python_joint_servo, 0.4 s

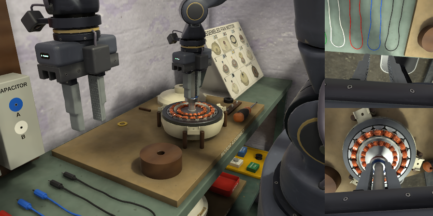R joints -11 32 6 105 -29 52 51, 437 -120 140, 1 0 -100, -26 -97 0, 23. L joints -8 9 -15 106 -20 64 2, 392 299 230, 0 0 -100, 0 -100 0, 34. Torso joints 542. Base. Camera 60 577 405, 53 -77 -37, -83 -56 -3
right.servo_j([-0.200, 0.561, 0.100, 1.840, -0.507, 0.904, 0.893])
right.gripper.move(0.023)
left.servo_j([-0.145, 0.158, -0.259, 1.853, -0.344, 1.122, 0.038])
left.gripper.move(0.034)
torso.move(0.542)
base.move(0.000, 0.000, 0.000)

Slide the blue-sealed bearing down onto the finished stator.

right.servo_j([-0.218, 0.488, 0.118, 1.811, -0.469, 1.004, 0.868])
right.gripper.move(0.048)
left.servo_j([-0.147, 0.153, -0.258, 1.853, -0.344, 1.127, 0.038])
torso.move(0.541)
